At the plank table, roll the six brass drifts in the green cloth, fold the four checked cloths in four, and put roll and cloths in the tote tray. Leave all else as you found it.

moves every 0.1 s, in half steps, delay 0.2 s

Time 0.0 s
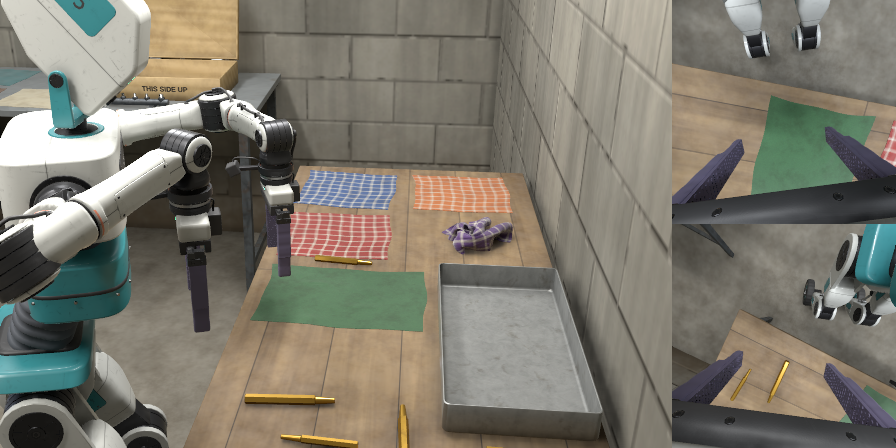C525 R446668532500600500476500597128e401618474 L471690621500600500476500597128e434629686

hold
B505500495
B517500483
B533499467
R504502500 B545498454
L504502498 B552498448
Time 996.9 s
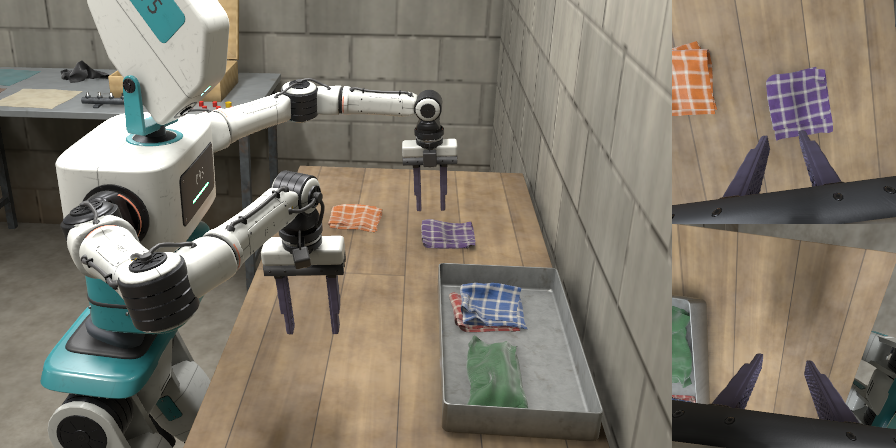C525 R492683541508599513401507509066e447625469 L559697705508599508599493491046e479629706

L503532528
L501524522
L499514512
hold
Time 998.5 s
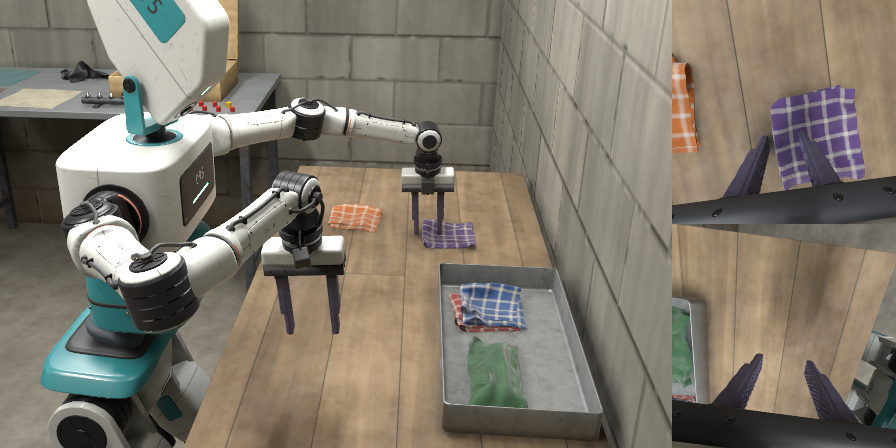C525 R492683541508599513401507509066e447625469 L559720719506599510599495491046e482639703

L500502500
hold
L500502500500500500497
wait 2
L500502500500500500497
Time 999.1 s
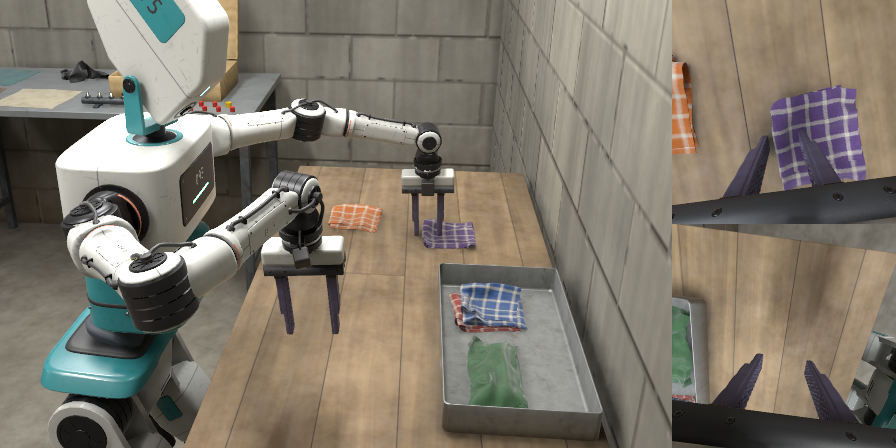C525 R492683541508599513401507509066e447625469 L560720719506599510599495491046e482640703

hold
L498502500500500500497
hold
L500502500500500502497
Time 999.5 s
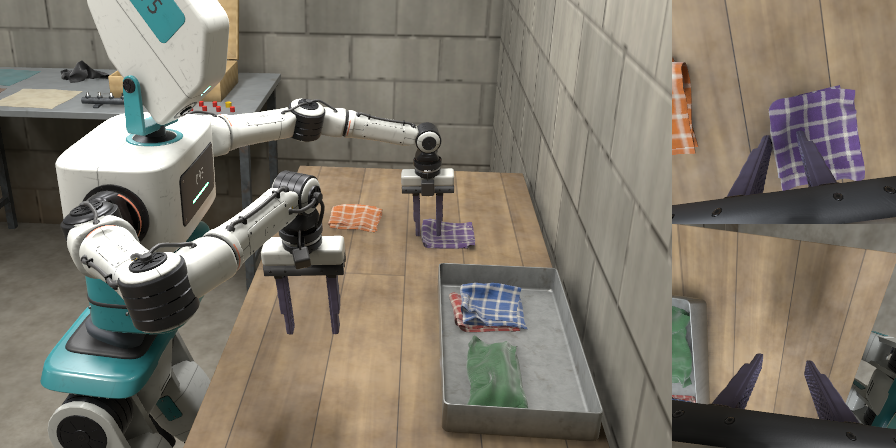C525 R492683541508599513401507509066e447625469 L560720719506599509599494491041e482639703

hold
L500502500502500500497
hold
L498502502500500500497
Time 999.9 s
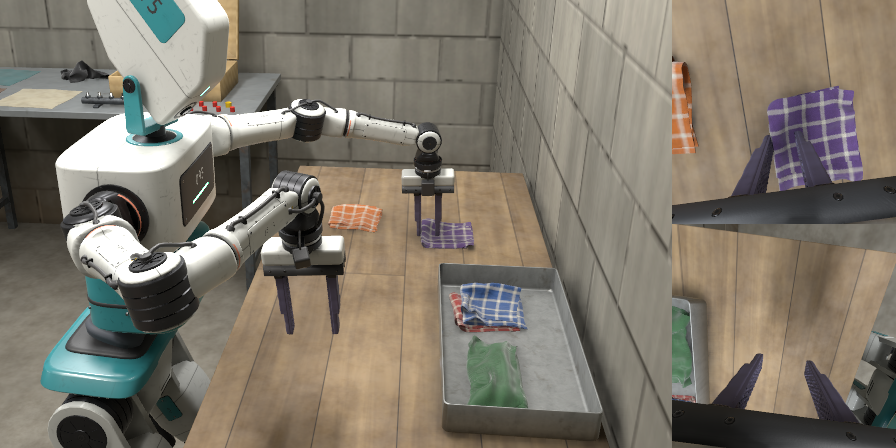C525 R492683541508599513401507509066e447625469 L560720719506599509599495491035e482640702

hold
L500502500500500502497
hold
L500502500500500500497
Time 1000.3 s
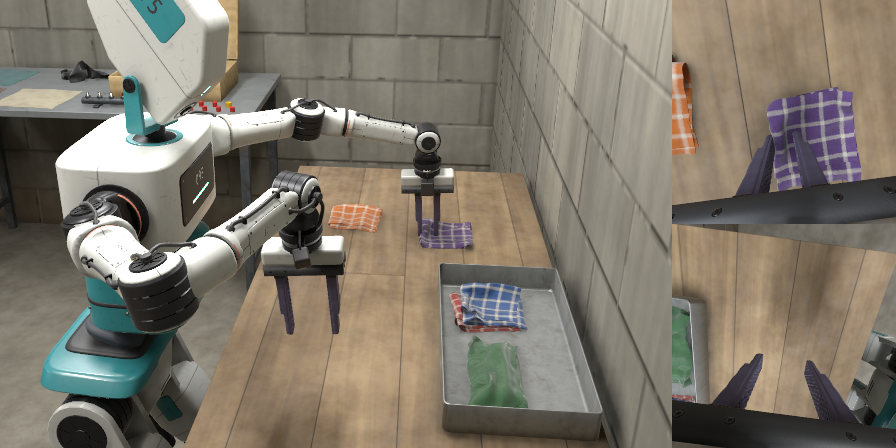C525 R492683541508599513401507509066e447625469 L560720719507599510599494491029e482639703

hold
L500502500500500500497
hold
L500504500500500500497
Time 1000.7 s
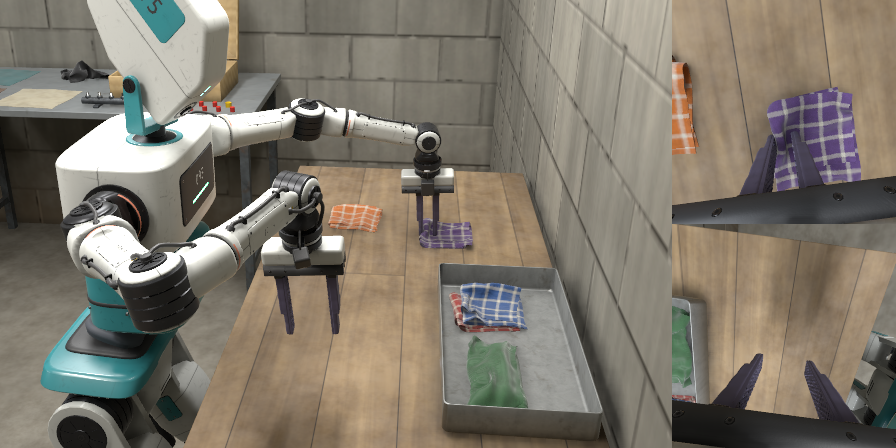C525 R492683541508599513401507509066e447625469 L560720719506599510599495491023e482639703

hold
L500504500500500500497
hold
L500504500500500502497
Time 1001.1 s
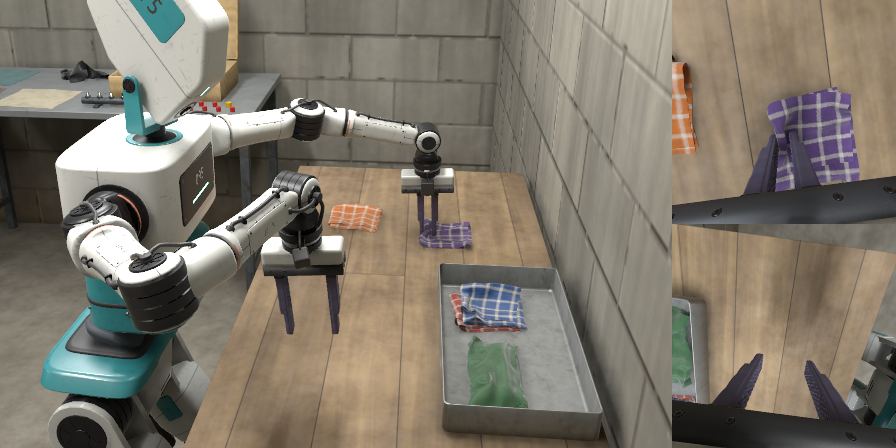C525 R492683541508599513401507509066e447625469 L560720719506599510599494491018e482639703

hold
L500504498500500500497
hold
L502504500
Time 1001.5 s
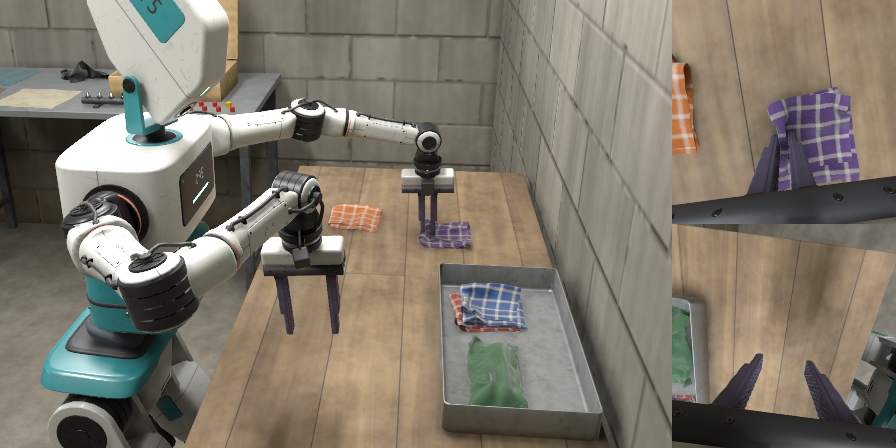C525 R492683541508599513401507509066e447625469 L559720719506599510599495491013e482639702

hold
hold
hold
hold
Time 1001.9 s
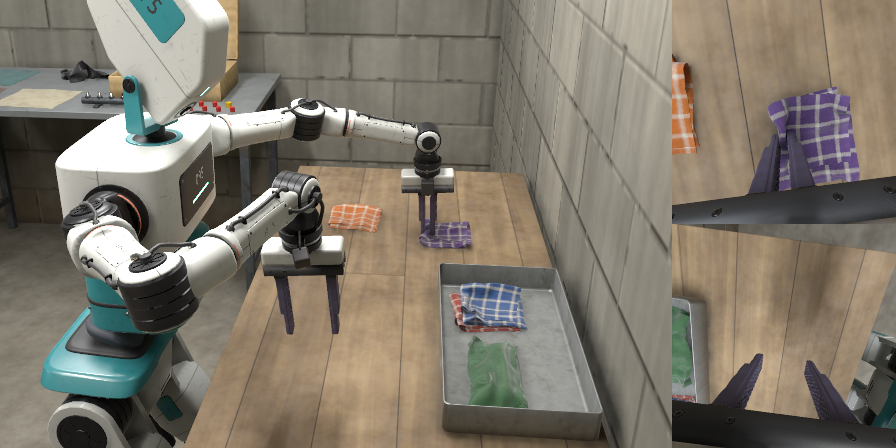C525 R492683541508599513401507509066e447625469 L559720719506599510599495491012e482639703

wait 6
L500502500500500500494
L500502500500500500494
L502502500500502500494
hold
L500502498500500500495
L500502500500498500495
hold
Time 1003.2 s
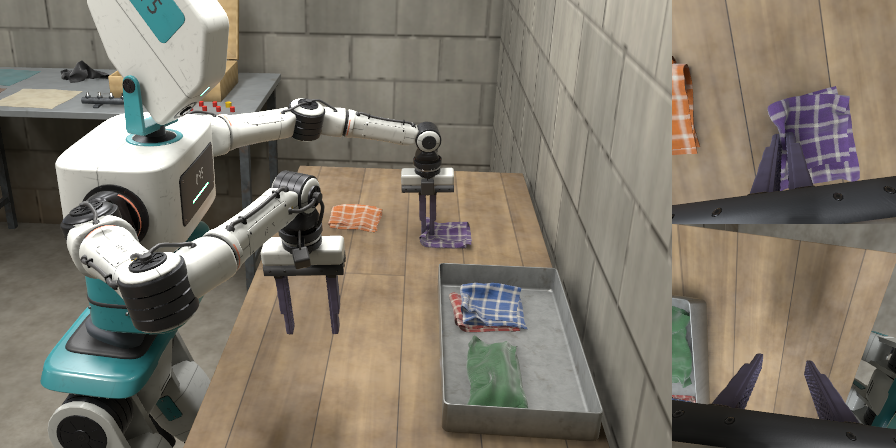C525 R492683541508599513401507509066e447625469 L559720719506599510599495490009e482639703

hold
L504492498500502498500
L506480497
L508468499500500496500
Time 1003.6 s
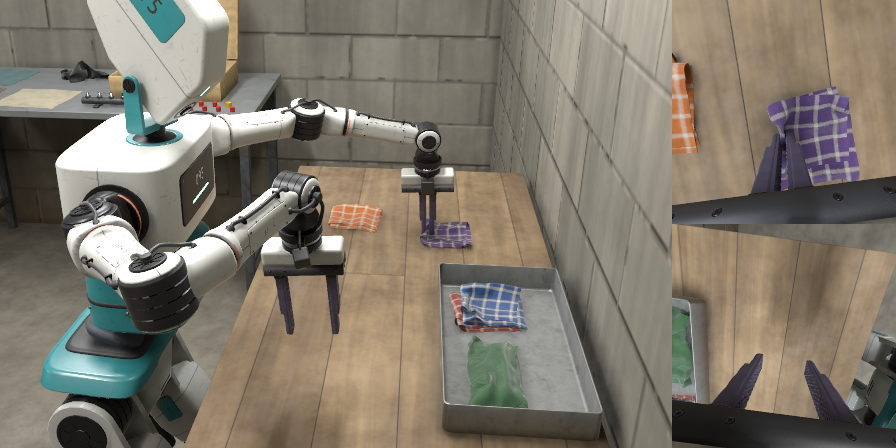C525 R492683541508599513401507509066e447625469 L559719719506599510599495491008e482639703

L510458499499498494500
L509448495499500494500
L511440491499500492500
L516432484499500490500
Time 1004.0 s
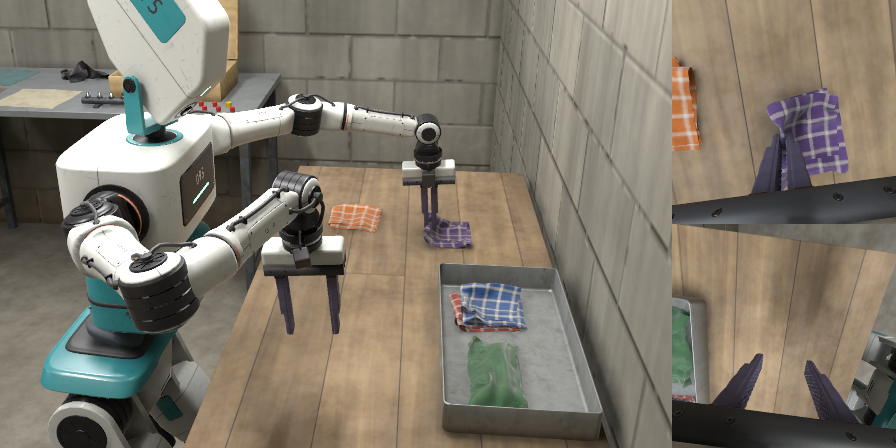C525 R492683541508599513401507509066e447625469 L561713718509599510599492491008e481636705

L518426480499500488500
L517424474499500488500e485468510
L519426470499500488500e487468506
L520430465499500488500e492472501
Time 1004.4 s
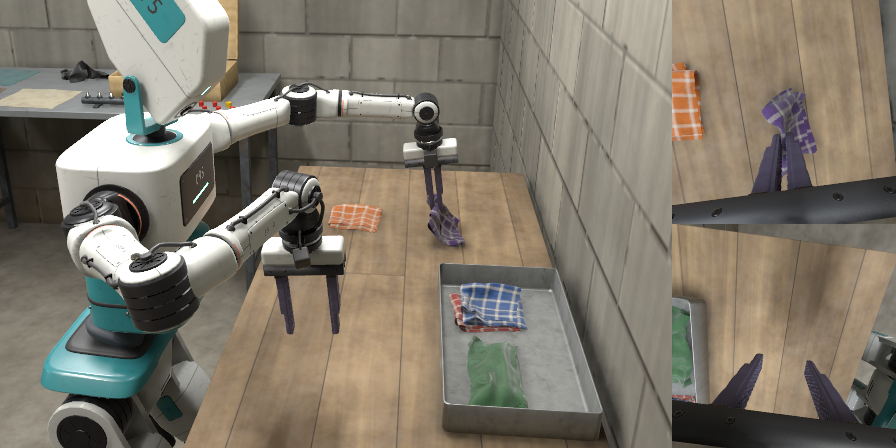C525 R492683541508599513401507509066e447625469 L564698715517598509598484491008e478631707

L521434459498500486500e496476500
L524446447499500488500e499482494
L525460437499500490500e507484487
L528474428499500490500e512486482
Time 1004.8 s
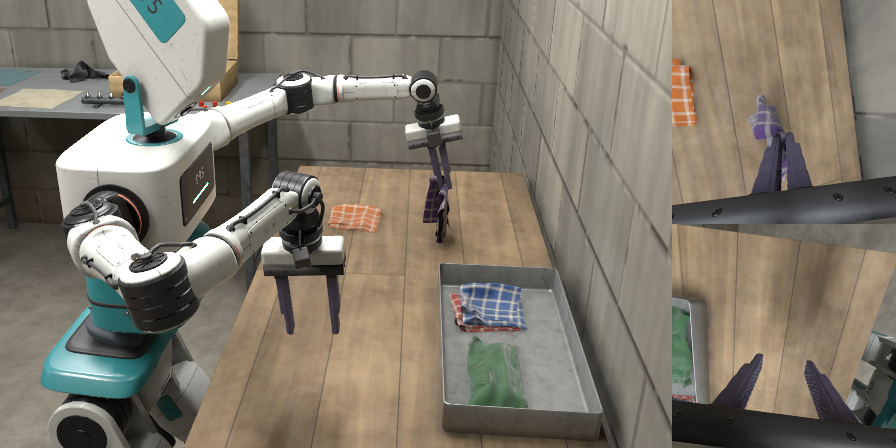C525 R492683541508599513401507509066e447625469 L569682707526596508596474491008e476624708

L527482424499500490500
L527486424499500490500
L527488424499500490500
L525488423499500490500
